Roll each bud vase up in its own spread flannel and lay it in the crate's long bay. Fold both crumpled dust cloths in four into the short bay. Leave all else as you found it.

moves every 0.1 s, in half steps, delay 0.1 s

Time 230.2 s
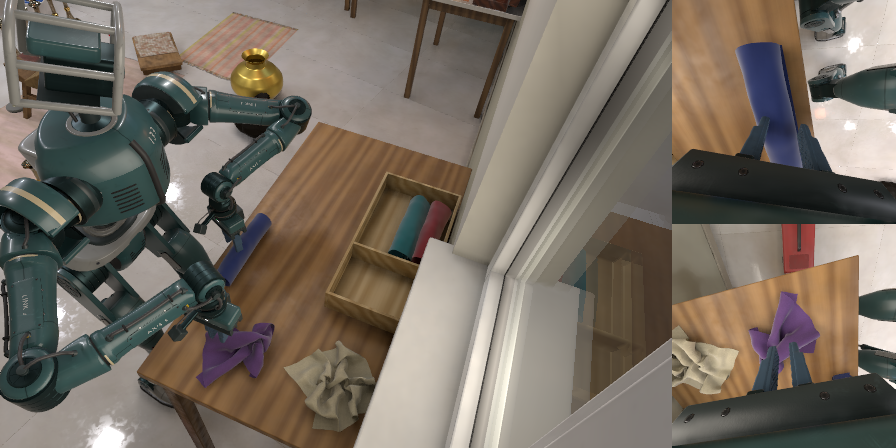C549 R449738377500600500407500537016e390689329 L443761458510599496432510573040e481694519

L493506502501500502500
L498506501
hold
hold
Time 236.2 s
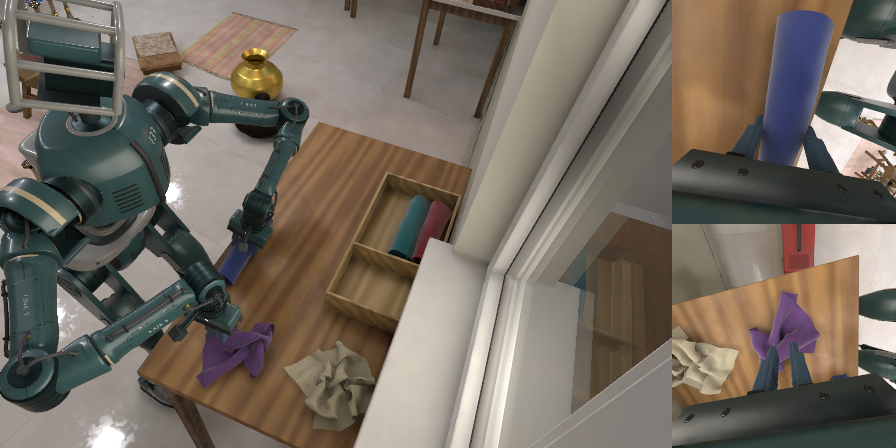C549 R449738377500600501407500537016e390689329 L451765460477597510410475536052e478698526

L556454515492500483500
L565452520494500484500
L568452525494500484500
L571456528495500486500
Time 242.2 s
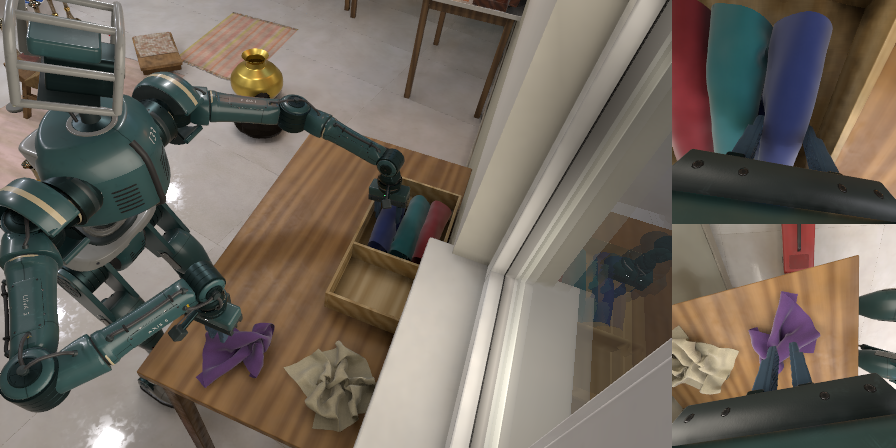C549 R449738377500600500407500537016e390689329 L554763493511599495408512537052e480695523

hold
L500500500
L500504500
L500508500
L500508500
L500506500501502498500
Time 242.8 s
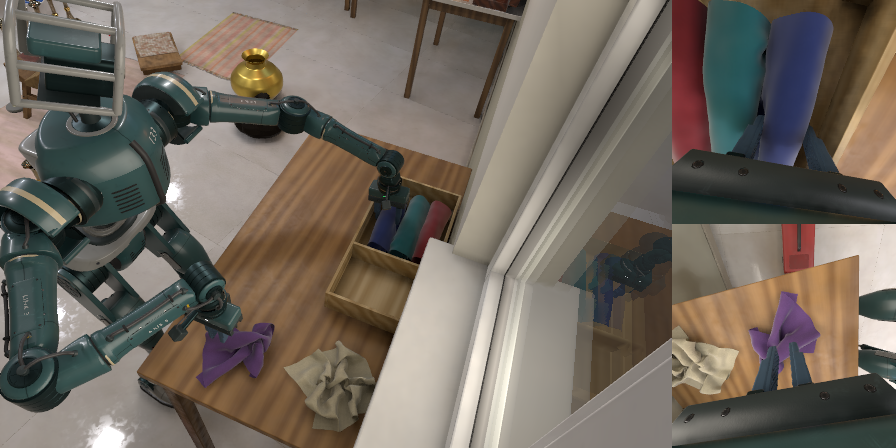C549 R449738377500600500407500537016e390689329 L554764493511599495408512537052e480696522

L500504500
L500506500
L500506500e504496495
L500508500
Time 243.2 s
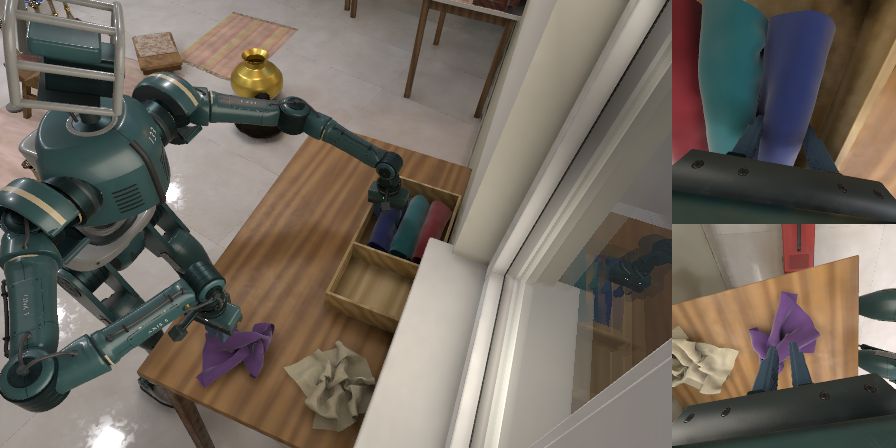C549 R449738377500600500407500537016e390689329 L554766493512599495408513537052e480696522

L500498500500500500504
hold
hold
hold
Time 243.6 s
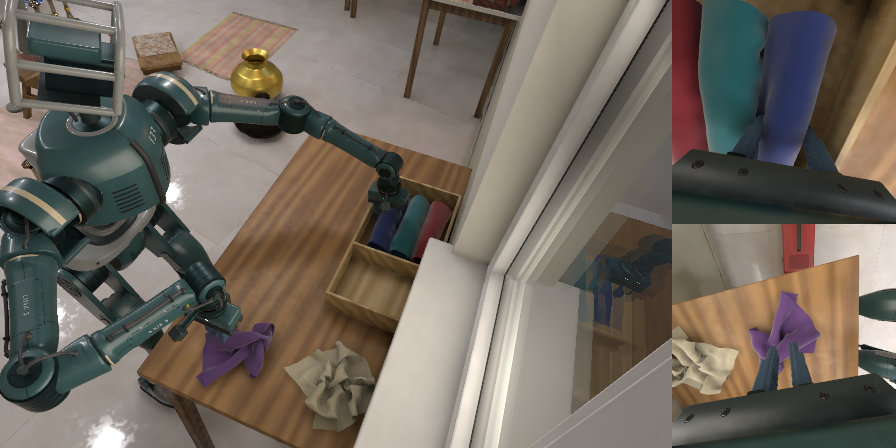C549 R449738377500600501407500537016e390689329 L554766493512599495408513537051e480696522

hold
hold
L500500500500500500514
L500500500500500500510
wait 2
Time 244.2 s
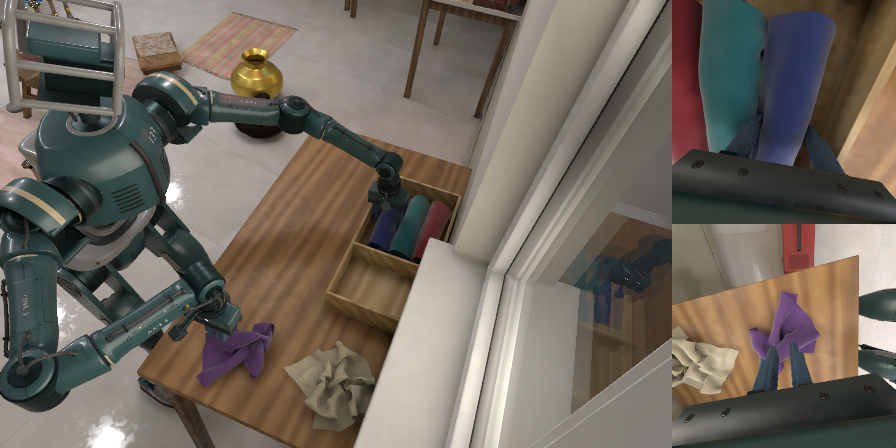C549 R449738377500600500407500537016e390689329 L554766493512599495408513537061e480696522

hold
hold
L498500501
hold
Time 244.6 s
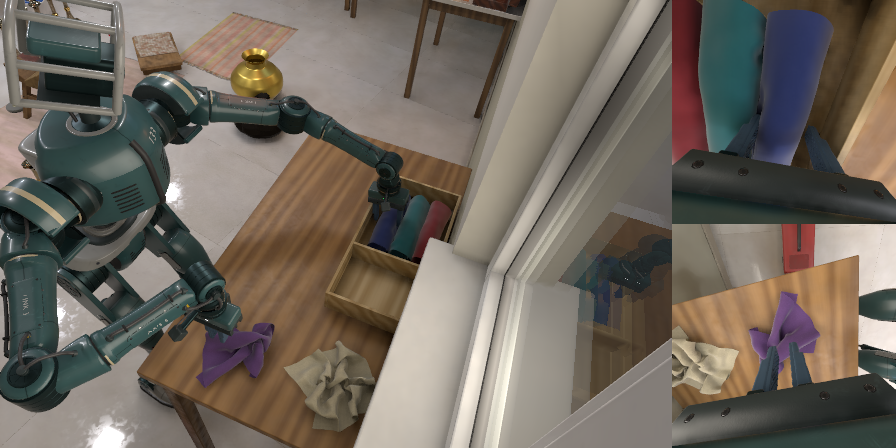C549 R449738377500600500407500537016e390689329 L554766493512599495408513537061e480696522

hold
L500498500
L500492500
L498486501
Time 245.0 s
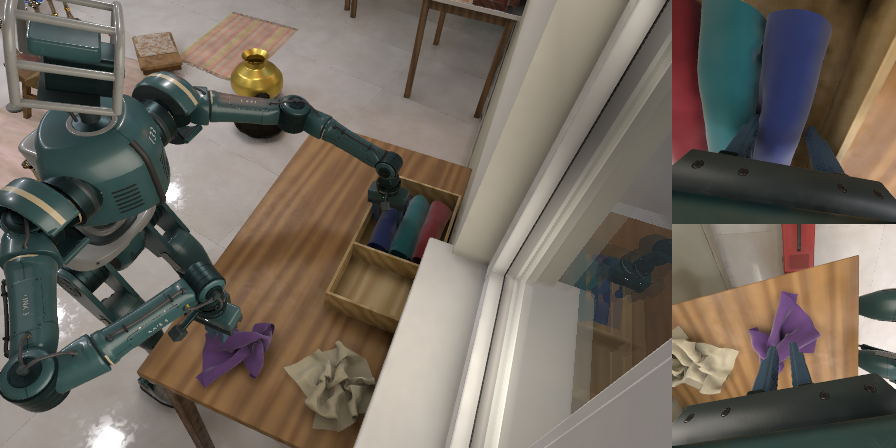C549 R449738377500600501407500537016e390689329 L554765493512599495408513537061e480695523

L498480501
L498476501
L498474499
L498474501
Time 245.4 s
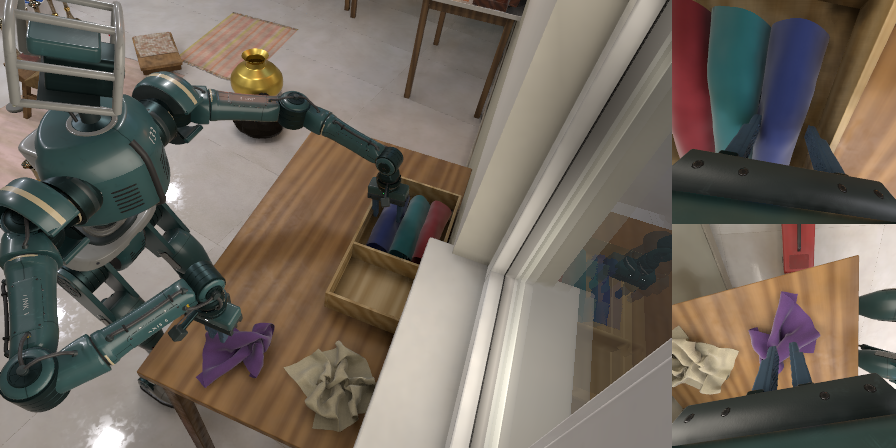C549 R449738377500600501407500537016e390689329 L553760493512599495408513537061e480693525

L498472501
L498468501
L496460501
L495452503
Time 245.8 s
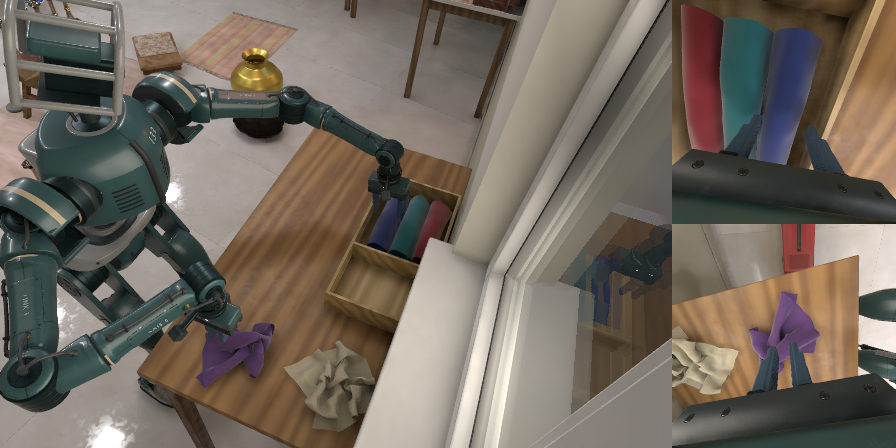C549 R449738377500600501407500537016e390689329 L552753493512599495408513537061e479690528

L495448503
L496450501
L495460503
L498472501502500501500
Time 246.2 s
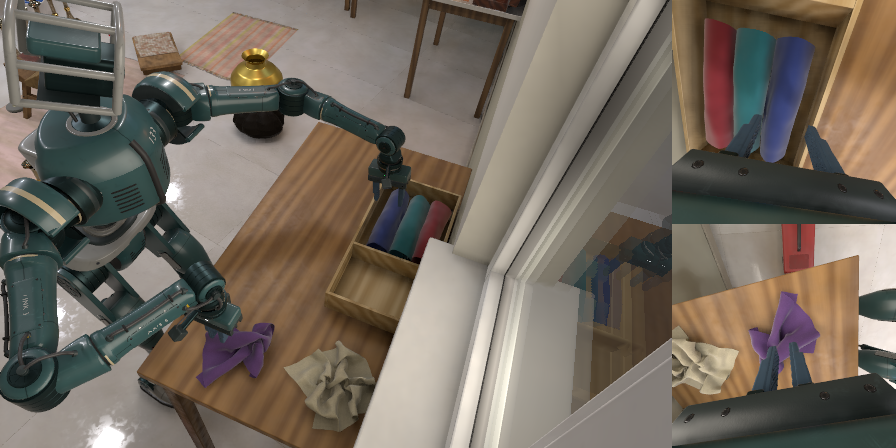C549 R449738377500600501407500537016e390689329 L551744494512599495408513537061e479687530

L499484502
L501494498
hold
hold
hold
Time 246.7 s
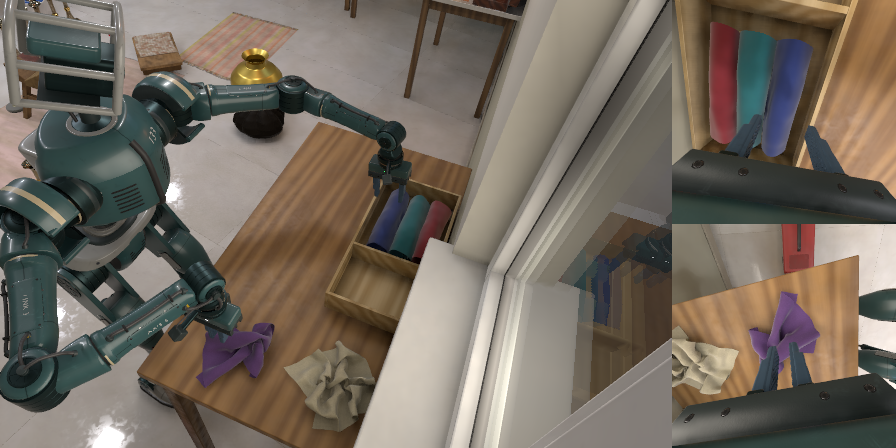C549 R449738377500600500407500537016e390689329 L551741494512599496408512537061e479685530

R499502504500504500518
R498506508500510500500
R499512512500516500500
R499516518500522500500
R498520522500530500500
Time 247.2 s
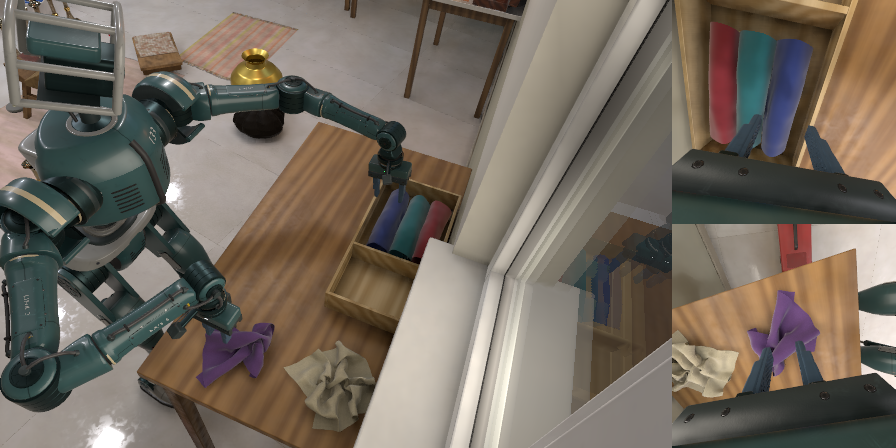C549 R448740379500600500411500545034e391690330 L551741494511599496408512537061e479685530

R497522526500534500500
R495524526500534500500
R495524526500532500500
R497522526500532500500
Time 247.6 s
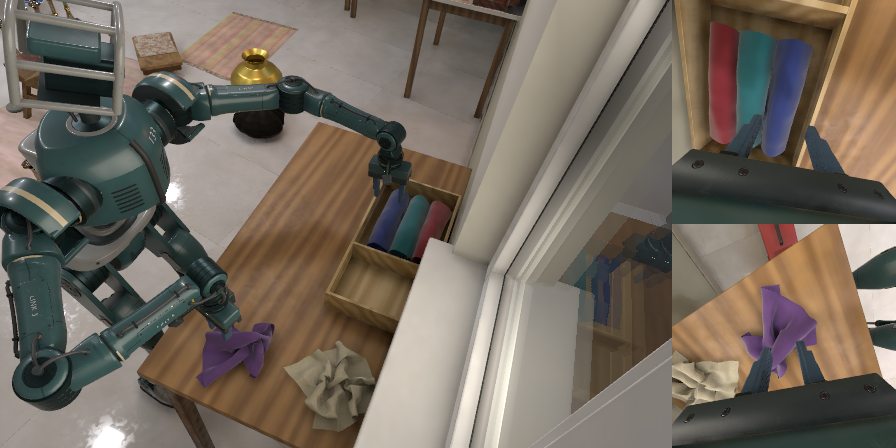C549 R448744383500600500423500563034e393693331 L551741494511599496408512537061e479685530

R497522526500534500500
R497524526500536500500
R497524526500534500500
R495524526500534500500
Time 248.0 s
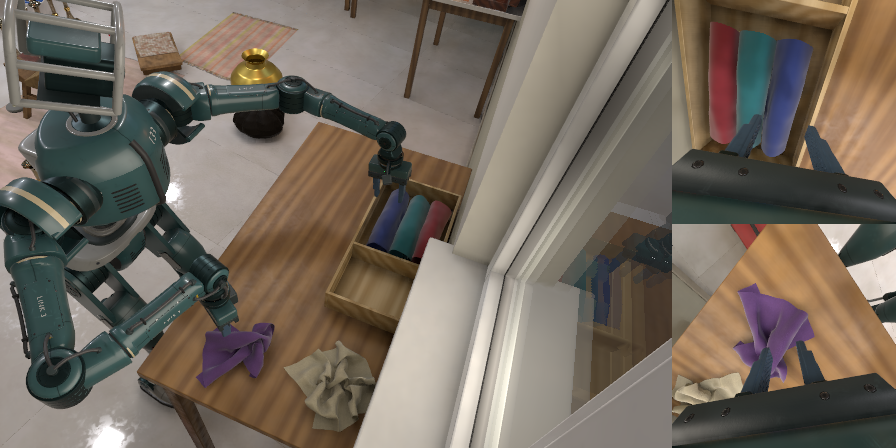C549 R447750390500600500444500583034e397697334 L551741494511599496408512538061e479685530

R495522526500534500500
R496524524500532500500
R498526524500530500500e514510510
R497530520500526500500e510512509
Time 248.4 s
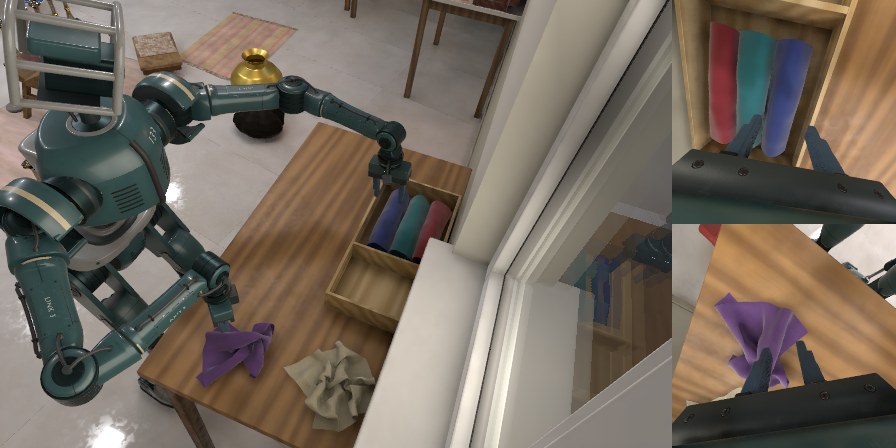C549 R446755395500600500466500594034e399701336 L551741494511599496408512538061e479685530

R498534514500520500500
R497540510500514500500
R498542506500512500500
R499540504500508500500
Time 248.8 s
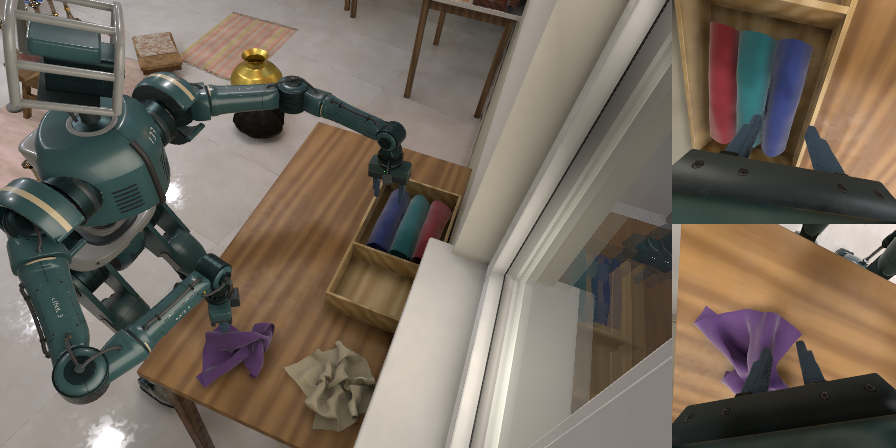C549 R446761398500600500478500598034e400704337 L551741494511599496408512538061e479685530

R499534504501506498500
R499526502500504500500
R499516502500504500500
R500508500
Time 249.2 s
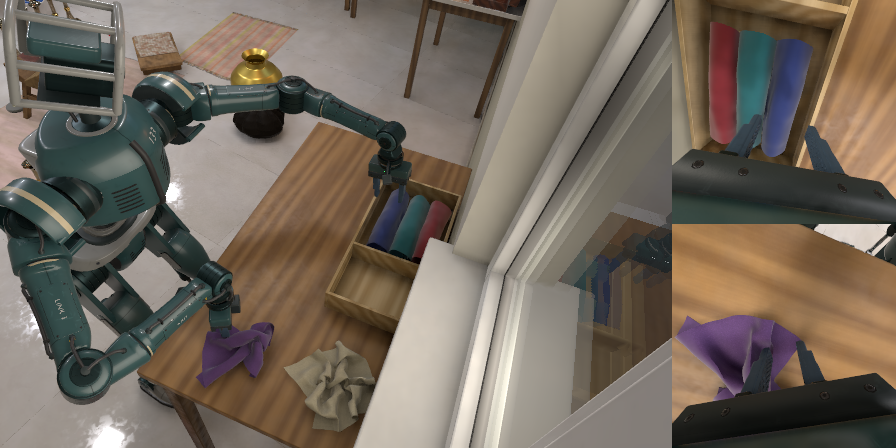C549 R445769398500600500484500599034e399708339 L551741494511599496408512538061e479685530

hold
R500500500
hold
R500500500500500500495
R500504500
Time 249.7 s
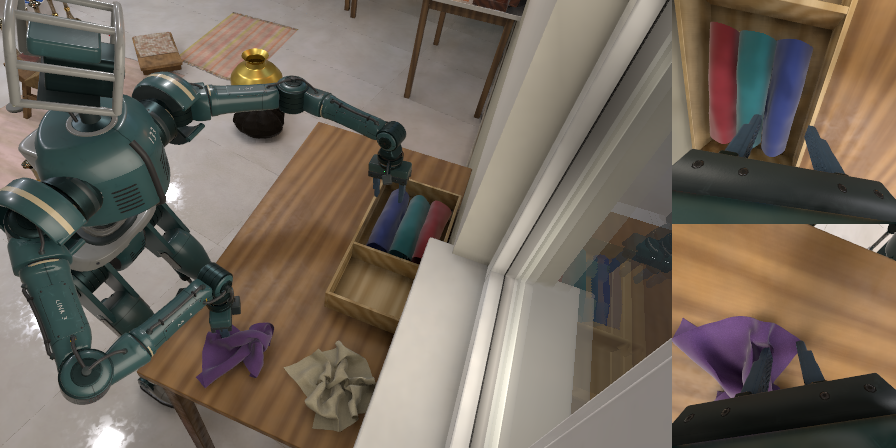C549 R446770399500600500485500599034e399708339 L551741494511599496408512537061e479685530

R499510502
R499512504
R499512502
R500510500
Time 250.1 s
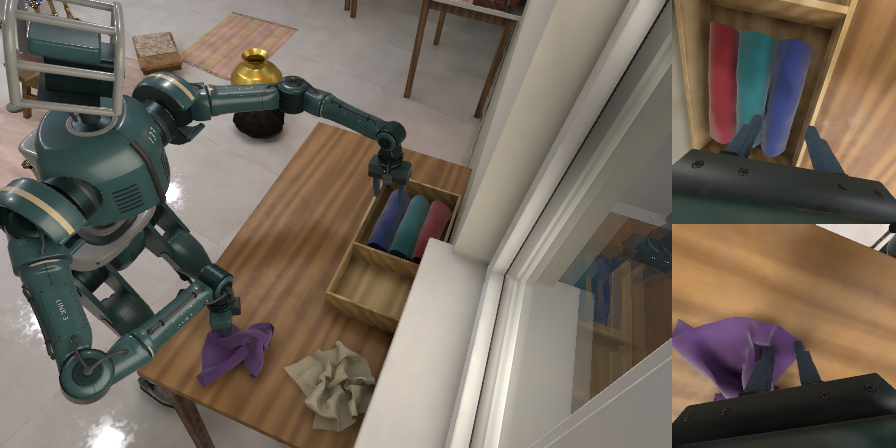C549 R445771399500600500485500599029e399709339 L551741494511599496408512537061e479685530

L500500500
hold
hold
R500506500
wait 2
R500506500500500500494
hold
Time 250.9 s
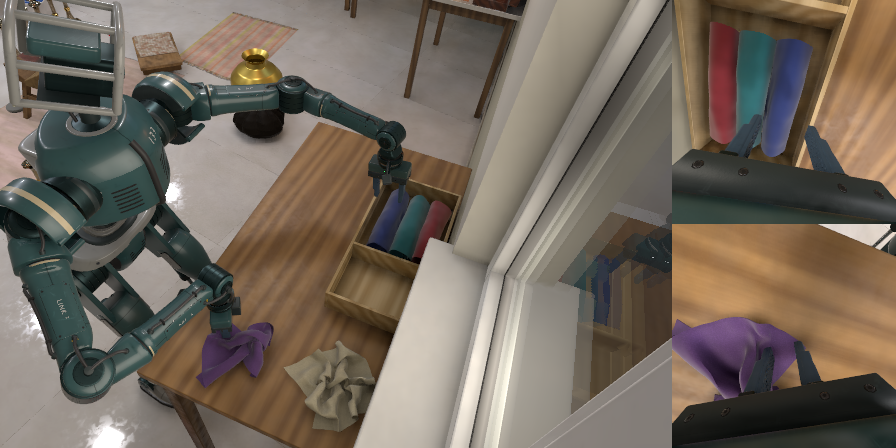C549 R446772399500600500485500599029e400709339 L551741494511599496408512538061e479685530

hold
R498504501502500501494
hold
R498506499502500501494
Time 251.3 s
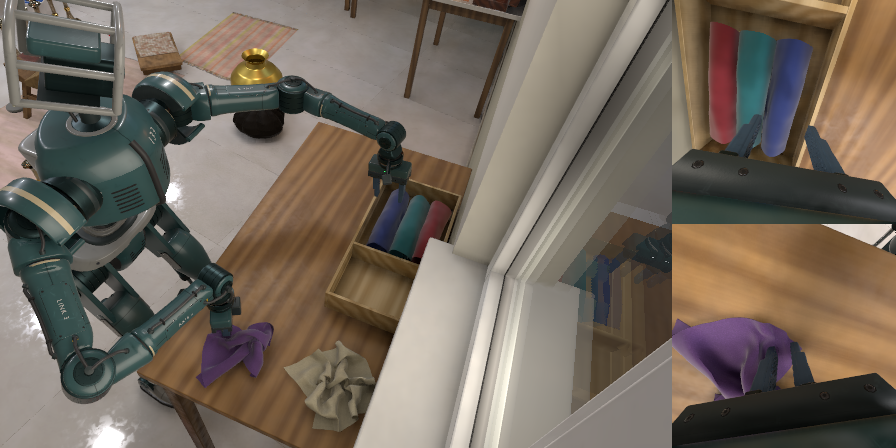C549 R446772399501600500485501599018e400709339 L551741494511599496408512537061e479685530

hold
R498506499501500502496
hold
R499506502500500500497
